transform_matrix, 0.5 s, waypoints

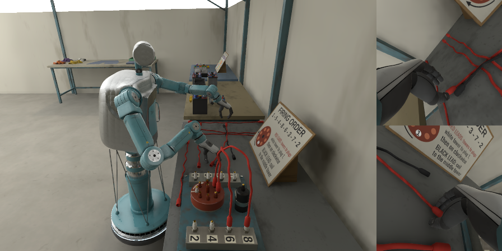R 494 -215 7, 0 0 -100, 94 -35 0, 32, tips 15 23 125, 21 70 126, 4 70 125. L 608 284 74, 0 11 -99, -100 -1 0, 32, tips 15 -23 124, 21 -70 125, 4 -71 125. Base. Camera 441 -1266 699, -6 91 -41, 100 6 -2
right matrix: 0.350 0.937 0.003 0.494 0.937 -0.350 0.005 -0.215 0.005 0.001 -1.000 0.007; gripper: 0.032; thumb: 0.015 0.023 0.125; index: 0.021 0.070 0.126; middle: 0.004 0.070 0.125
left matrix: 0.010 -1.000 -0.004 0.608 -0.994 -0.010 0.108 0.284 -0.108 0.003 -0.994 0.074; gripper: 0.032; thumb: 0.015 -0.023 0.124; index: 0.021 -0.070 0.125; middle: 0.004 -0.071 0.125
base: 0.000 0.000 0.000

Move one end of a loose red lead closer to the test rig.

right matrix: 0.350 0.937 0.002 0.494 0.937 -0.350 0.005 -0.215 0.005 0.000 -1.000 0.006; gripper: 0.013; thumb: 0.015 0.033 0.124; index: 0.021 0.058 0.125; middle: 0.004 0.062 0.125
left matrix: 0.010 -1.000 -0.005 0.609 -0.994 -0.010 0.108 0.284 -0.108 0.004 -0.994 0.074; gripper: 0.033; index: 0.021 -0.071 0.125
